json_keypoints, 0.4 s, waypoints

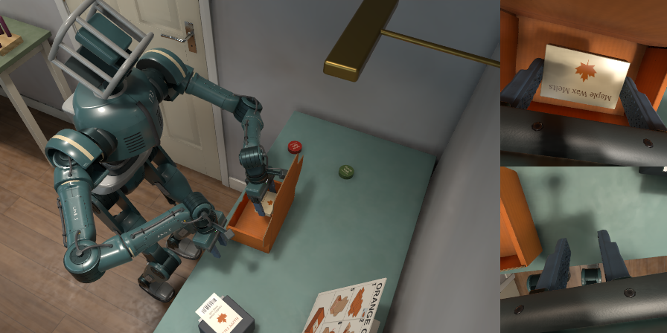R 480 -179 933, 22 3 -98, 8 -100 -1, 32. L 526 48 913, 24 1 -97, 5 -100 0, 84. Base. Camera 867 -659 2061, -31 55 -78, 89 46 -3
{"right": {"points": [453.7, -183.0, 1050.2, 478.0, -153.1, 933.5, 482.0, -205.4, 932.8]}, "left": {"points": [497.0, 45.8, 1029.0, 529.1, -4.4, 912.6, 523.5, 99.4, 912.7]}, "base": [0.0, 0.0, 0.000]}

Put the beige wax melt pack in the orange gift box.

{"right": {"points": [453.8, -183.0, 1050.4, 478.0, -153.1, 933.8, 482.1, -205.4, 933.0]}, "left": {"points": [506.5, 46.4, 972.8, 538.4, -2.6, 856.5, 533.0, 98.3, 856.5]}, "base": [0.1, 0.1, 0.000]}
